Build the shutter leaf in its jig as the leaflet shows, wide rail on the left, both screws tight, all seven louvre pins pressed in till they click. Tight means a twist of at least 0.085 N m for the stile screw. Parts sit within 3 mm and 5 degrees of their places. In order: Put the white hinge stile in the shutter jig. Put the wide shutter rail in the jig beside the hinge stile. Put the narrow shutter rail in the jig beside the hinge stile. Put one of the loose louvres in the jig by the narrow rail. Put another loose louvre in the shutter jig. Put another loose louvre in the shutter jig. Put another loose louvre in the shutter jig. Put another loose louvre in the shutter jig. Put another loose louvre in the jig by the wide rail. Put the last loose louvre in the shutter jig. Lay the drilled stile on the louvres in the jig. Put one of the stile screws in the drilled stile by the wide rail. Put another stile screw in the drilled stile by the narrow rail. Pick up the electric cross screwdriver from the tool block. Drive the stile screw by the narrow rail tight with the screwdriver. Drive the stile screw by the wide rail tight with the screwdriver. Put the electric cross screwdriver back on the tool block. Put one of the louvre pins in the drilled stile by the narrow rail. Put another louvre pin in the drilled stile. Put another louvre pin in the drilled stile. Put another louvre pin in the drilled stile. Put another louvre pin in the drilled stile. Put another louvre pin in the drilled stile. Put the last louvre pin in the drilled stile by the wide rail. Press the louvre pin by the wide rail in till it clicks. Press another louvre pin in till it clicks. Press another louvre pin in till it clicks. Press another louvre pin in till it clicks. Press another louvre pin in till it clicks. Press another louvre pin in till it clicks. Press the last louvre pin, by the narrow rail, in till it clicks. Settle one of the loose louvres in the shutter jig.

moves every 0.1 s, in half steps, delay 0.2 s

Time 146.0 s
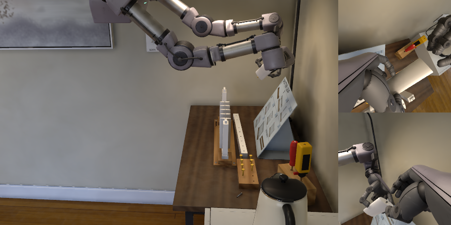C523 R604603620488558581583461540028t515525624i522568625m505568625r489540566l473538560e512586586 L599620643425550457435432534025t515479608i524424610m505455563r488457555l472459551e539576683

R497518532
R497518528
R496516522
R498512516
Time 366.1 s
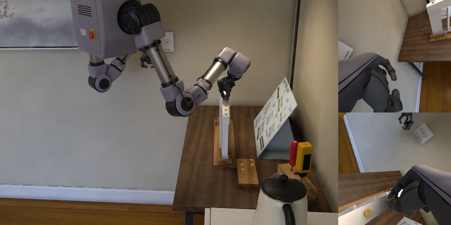C523 R563653659512598517452491587000t515539625i521553626m505544568r488541560l473538554e509634588 L470641750487599497420488442009t515471608i522437609m505457574r489460566l473463560e413641694

hold
Rt500499499i500501499
Ri500502500
Rt500495500i500506500
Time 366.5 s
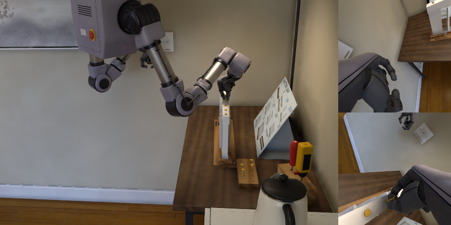C523 R563653659512598517452491587000t514537625i521554626m505544568r488541560l473538554e509634588 L470641750487599497420488442009t515471608i522437609m505457574r489460566l473463560e413641694

Rt501493500i501508500m500500503r500499503l500499503
Rt501491500i501509500m500500505r500499504l500499504
Rt500495500m500500505r500499505
Ri500503500l500500502
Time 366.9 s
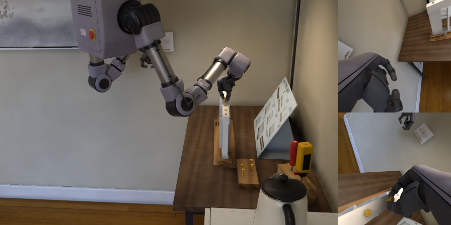C523 R563653659512598517452491587003t515533625i522559626m505543568r489541561l473538555e509634588 L470641750487599497420488442009t515471608i522437609m505457574r489460566l473463560e413641694

Rm500500502
Rr500500501l500500501
hold
R500490500
R502470500
